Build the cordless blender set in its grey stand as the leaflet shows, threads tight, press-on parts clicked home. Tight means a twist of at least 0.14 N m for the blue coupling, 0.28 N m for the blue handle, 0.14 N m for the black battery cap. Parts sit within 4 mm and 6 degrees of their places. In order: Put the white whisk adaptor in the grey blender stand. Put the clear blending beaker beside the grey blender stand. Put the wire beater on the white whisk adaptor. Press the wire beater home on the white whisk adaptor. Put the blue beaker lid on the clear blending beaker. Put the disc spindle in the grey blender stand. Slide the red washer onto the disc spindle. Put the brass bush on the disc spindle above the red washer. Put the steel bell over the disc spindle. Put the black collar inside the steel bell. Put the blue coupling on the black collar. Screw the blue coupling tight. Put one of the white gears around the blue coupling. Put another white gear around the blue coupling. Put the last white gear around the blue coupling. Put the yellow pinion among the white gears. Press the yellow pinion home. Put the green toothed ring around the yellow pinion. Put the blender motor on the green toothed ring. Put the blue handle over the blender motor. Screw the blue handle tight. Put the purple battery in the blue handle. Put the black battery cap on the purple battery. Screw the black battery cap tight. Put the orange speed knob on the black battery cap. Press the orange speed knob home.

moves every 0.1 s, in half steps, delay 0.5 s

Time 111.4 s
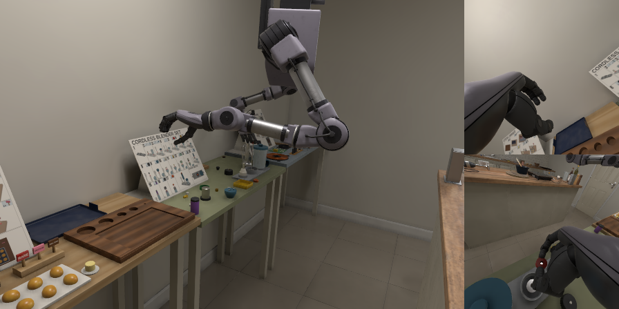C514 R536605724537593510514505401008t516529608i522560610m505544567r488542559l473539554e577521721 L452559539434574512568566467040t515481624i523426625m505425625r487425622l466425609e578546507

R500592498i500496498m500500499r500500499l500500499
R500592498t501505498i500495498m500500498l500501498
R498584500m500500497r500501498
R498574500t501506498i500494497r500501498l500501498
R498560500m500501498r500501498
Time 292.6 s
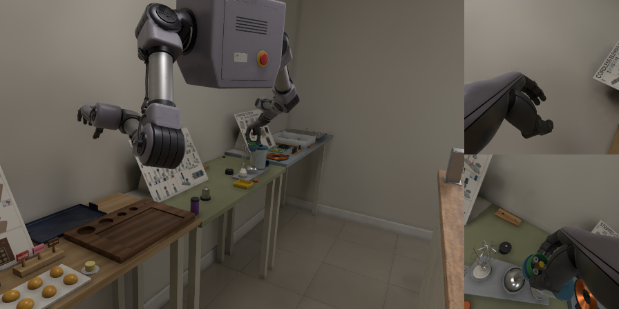C514 R535602724500600500428500570043t515517624i523574625m505575625r488543555l472540551e560533630 L384559547457574551532566432040t515481624i523426625m505425625r487425622l466425609e462546443

Rt501512498i500494499m500494498
Rt501500500i500499500m500499500
Rt500499500i500501500m500501500
hold
Rt499500500i500501500m500501500
Ri500501500m500501500
Rt500496500i501505500m500505500r500500501
Rt500494500i501507500m500507500r500498505l500499504
Rt500496500i500505500m500505500r500497506
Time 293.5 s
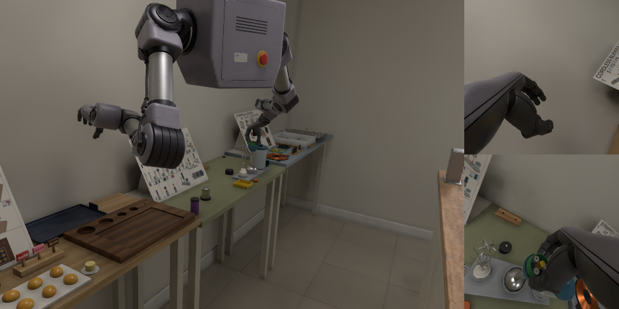C514 R535602724500600500428500570047t516515625i523576625m505576626r488543555l472540551e560533630 L384559547457574551532566432040t515481624i523426625m505425625r487425622l466425609e462546443

Rt500499500r500498507l500499505
R498482500500498500500r500499505l500499504
R498450498500496500500r500500504l500499504
R490432479500490500500t500504500i500497500m500496500
R472434449500482500500t500505500i500498500m500497500
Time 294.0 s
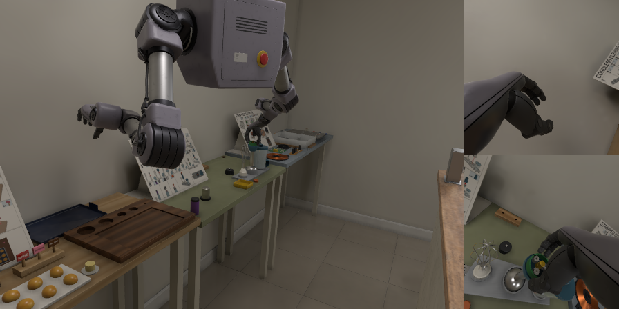C514 R535602724500600500428500570057t515510625i524582625m505582626r488541559l472539554e560533630 L384559547457574551532566432040t515481624i523426625m505425625r487425622l466425609e462546443

R455452423500478502500t500501500i500499500m500499500
R446472407498478502500t500501500i500499500m500499500
R441488402498478502500t500508499i500495500m500495499r500500499l500500499
R441498402498478502500t500501500i500499500m500499500r500500501l500499500
R441500402498476502500r500500501
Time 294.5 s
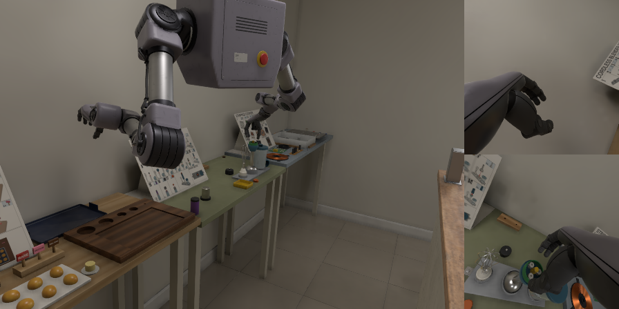C514 R533592721501600501425500566054t515512625i524581625m505581626r489540566l473538559e567531629 L384559547457574551532566432040t515481624i523426625m505425625r487425622l466425609e462546443

R443502402498476502500
R443500402498478502500
R443500402500478502500
R441502402500476502500
R441502402498476502500
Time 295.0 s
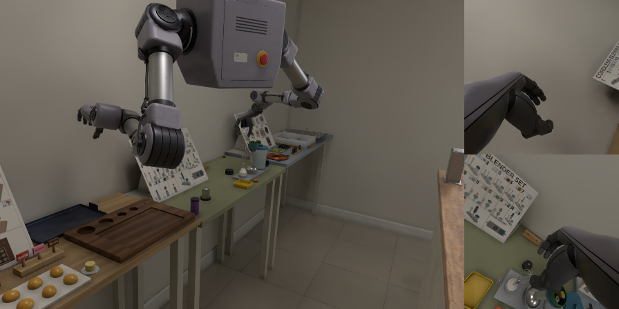C514 R519586696501600500413501549047t515517624i523578626m505578625r489540566l473537559e584526619 L384559547457574551532566432040t515481624i523426625m505425625r487425622l466425609e462546443

R443500404498478500500
R441500402500478500500
R443500404500478500500
R443500404498478500500
R442504406498476500500
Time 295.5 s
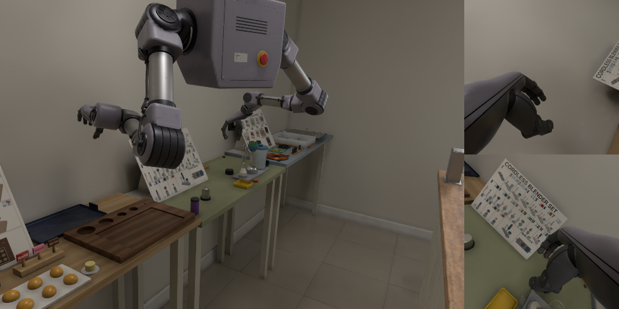C514 R503586670500600501405500530050t515515625i523580625m505579626r489540566l473537560e587531610 L384559547457574551532566432040t515481624i523426625m505425625r487425622l466425609e462546443

R444512406498478500500
R450534418498478500500
R459564432498478500500
R473590453500476500500
R487604475500476500500
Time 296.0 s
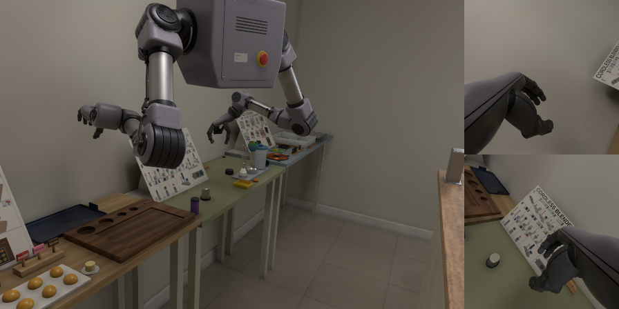C514 R488586644500600500400500510050t515515625i523580625m505579626r489540566l473537559e574550593 L384559547457574551532566432040t515481624i523426625m505425625r487425622l466425609e462546443

R496606491500478500500
R498604498500480500500
R500590498500484500500
R502572498500488500500
R502546500
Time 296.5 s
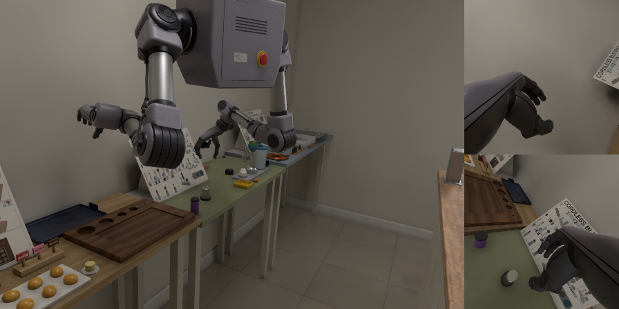C514 R477602626500600500401500488050t515515625i523580625m505579626r489540566l473537559e549563569 L383559547457574551532566432040t515481624i523426625m505425625r487425622l466425609e462546443

R502520500
R500504500
hold
hold
R501516494
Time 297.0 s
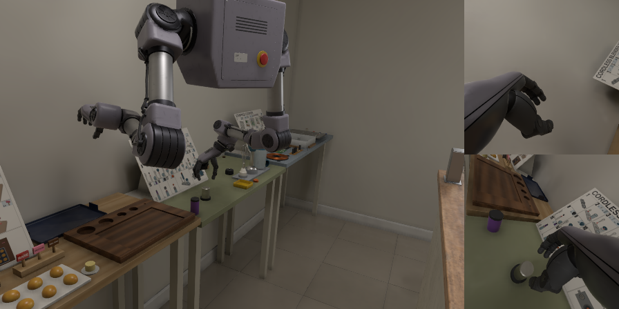C514 R477626626500600499404500473050t515515625i523580625m505579626r489540566l473537559e544563570 L384559547457574551532566432040t515481624i523426625m505425625r487425622l466425609e462546443

R502534488
R501546488500498500500
R500544492t500502500i500498500m500498500
R500536498502500502500t500505500i500495500m500495500
R502526500m500495500
R502514500t500505500i500495500m500495500
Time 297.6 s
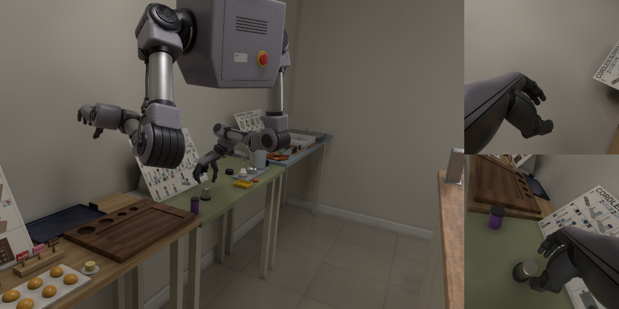C514 R477630624500600500404500474050t515515625i523580625m505579626r489540566l473537559e543564569 L384559547457574551532566432040t515481624i523426625m505425625r487425622l466425609e462546443

Rt500505500i499495500m500495500
Rt500504500i499495500m500495500
Rt500505500i499494500m500494500
Rt500500499i499494500m500499500
Rt501515496i499493498m500493497r500500498l500501499
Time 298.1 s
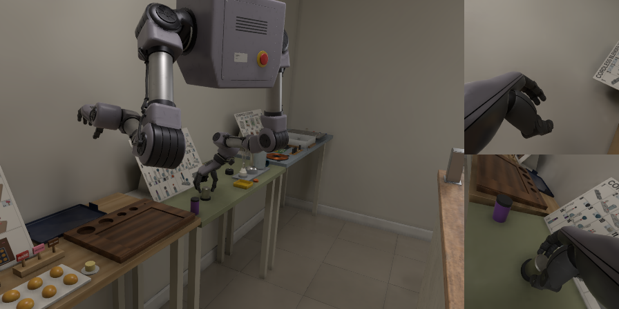C514 R478639623499600500404499473041t515519625i523575625m505574626r489540566l473537559e542564570 L384559547457574551532566432040t515481624i523426625m505425625r487425622l466425609e462546443

Rt503531490i499486496m500486494r500500497l500500498
Rt505543482i498481493m500481492r500500497l500500497
Rt505541483r500500497
Rt505541482i498479492m500480491r500500497l500500498
Rr500500497l500500498
Rt506540482r500500497l500500498
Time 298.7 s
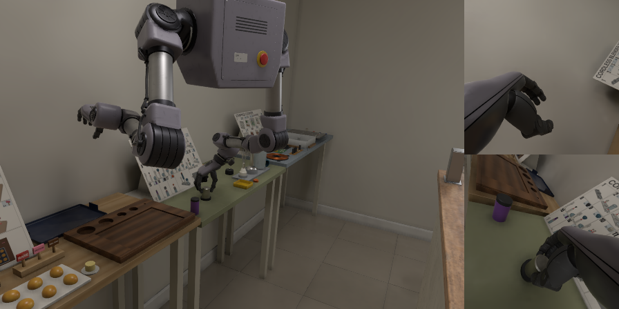C514 R478639623499600500404499473031t515523624i522569626m505568625r489540565l473538559e542564570 L384559547457574551532566432040t515481624i523426625m505425625r487425622l466425609e462546443

R500494500
R500466500500502500500r500501497l500501498
R500436500500506500500
R500408502500512500500
R498396500500514500500i498478493r500501499l500501498
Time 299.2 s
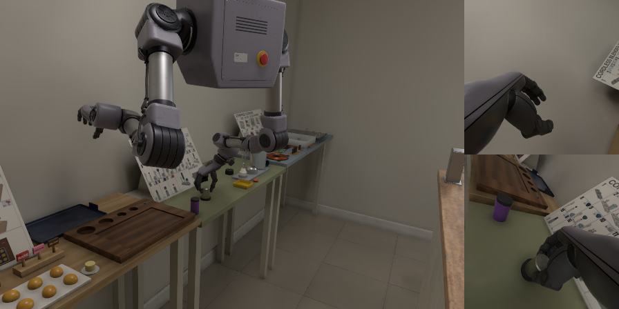C514 R478639623499600500404499473029t514525624i522569625m505568625r489540560l473537555e542564570 L384559547457574551532566432040t515481624i523426625m505425625r487425622l466425609e462546443

R498390500500516500500
R500392500498516500500
R501394504498514500500
R504396511500514500500t507540482r500501499l500501500
R516408530500516500500
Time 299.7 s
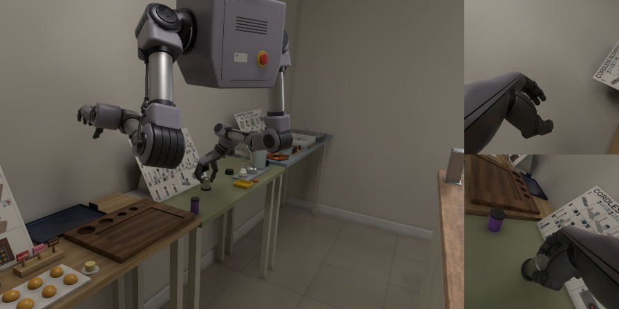C514 R478624624499600501402500479029t514525624i522569625m505569625r488541557l473538553e545563567 L384559547457574551532566432040t515481624i523426625m505425625r487425622l466425609e462546443

R532420554500516500500
R543446577498514500500
R549468588498514500500
R552486593500516500500
R554496593500516500500
